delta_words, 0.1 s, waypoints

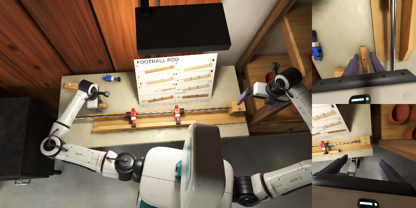R 437 913 327, 0 100 0, 98 0 -19, 128. L -325 1200 424, 0 100 0, 6 0 -100, 47. Base. Camera 1216, 0 94 34, 100 0 0

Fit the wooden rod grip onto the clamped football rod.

L up 1 tipaway 0 close 30 B500500500
